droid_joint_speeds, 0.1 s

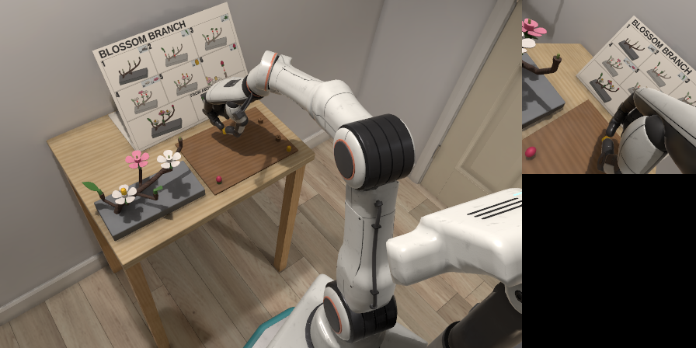R joints 33 12 105 23 42 -67, 608 -253 84, 0 -1 -100, 100 0 0, 0, tips 25 50 155, 26 77 157, 9 63 91, -15 60 82, -31 59 74. Torso joints 346. Base. Camera 44 412 997, 34 -52 -79, -80 -59 4

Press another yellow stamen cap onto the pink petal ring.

[-0.43, -0.34, -0.09, -0.61, 0.17, 0.94, 1.00, 0.000, 0.000, 0.000, 0.000, 0.000, 0.000, 0.000, 0.000, 0.000, 0.000, 0.000, 0.000, 0.000, 0.000, 0.000, 0.000, 0.000, 0.000, 0.00]
